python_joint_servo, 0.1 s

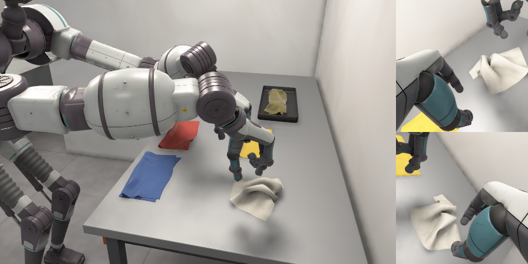R joints 115 36 -80 53 97 -60 -23, 996 -281 983, -1 0 -100, 80 60 -1, 23, tips 22 28 153, 22 88 155, 9 54 93. L joints 99 8 -55 73 32 -86 45, 923 -94 983, 0 0 -100, -100 6 0, 24, tips 21 -27 153, 22 -90 155, 8 -54 93. Torso joints 405. Base. Camera 1038 -983 1435, -22 87 -44, 97 24 0
right.servo_j([2.014, 0.623, -1.397, 0.929, 1.688, -1.047, -0.402])
right.gripper.move(0.023)
right.move_thumb(0.022, 0.028, 0.153)
right.move_index(0.022, 0.088, 0.155)
right.move_middle(0.009, 0.054, 0.093)
left.servo_j([1.731, 0.136, -0.962, 1.278, 0.557, -1.509, 0.782])
left.gripper.move(0.024)
left.move_thumb(0.021, -0.027, 0.153)
left.move_index(0.022, -0.090, 0.155)
left.move_middle(0.008, -0.054, 0.093)
torso.move(0.405)
base.move(0.000, 0.000, 0.000)

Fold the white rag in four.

right.servo_j([1.991, 0.549, -1.358, 0.780, 1.733, -1.068, -0.573])
right.move_thumb(0.021, 0.028, 0.153)
right.move_middle(0.009, 0.055, 0.092)
left.servo_j([1.739, 0.115, -0.955, 1.202, 0.560, -1.457, 0.745])
left.move_thumb(0.021, -0.026, 0.153)
left.move_index(0.022, -0.089, 0.155)
left.move_middle(0.008, -0.054, 0.092)
